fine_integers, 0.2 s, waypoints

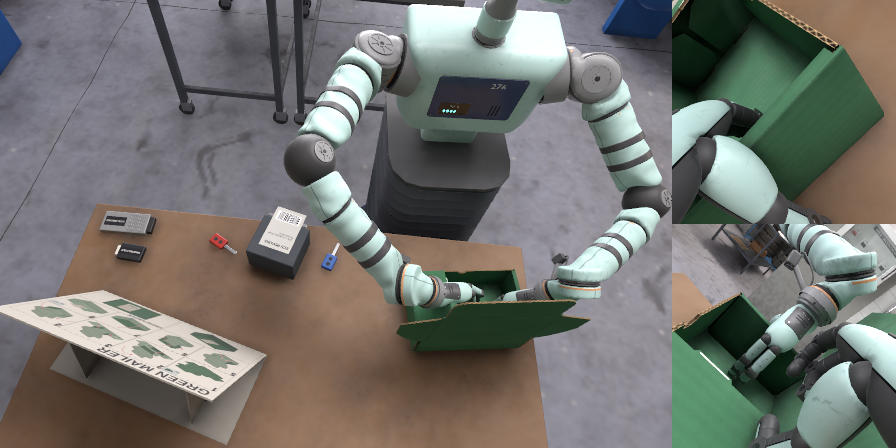R 481 -17 105, -2 31 -95, -7 95 31, 24, tips 14 14 90, 14 65 92, 5 37 62. L 460 130 21, -1 18 -98, -7 98 18, 65, tips 13 0 105, 17 -79 105, 3 -76 105. Base. Camera 849 -314 1023, -52 2 -86, -3 100 4
48114,-1722,10515,1144,-30956,-4917,2407,1415,1426,8983,1358,6526,9154,513,3661,6242,45953,13025,2104,1148,-31199,-2801,6465,1294,-41,10495,1731,-7926,10470,337,-7606,10477,0,0,0

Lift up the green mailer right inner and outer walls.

48236,-2399,11112,1132,-30948,-4945,2586,1583,1231,9081,1361,6520,9156,513,3692,6268,45931,13220,1234,1140,-31130,-3277,6052,1245,-198,10495,1732,-7676,10573,338,-7511,10486,6,4,1
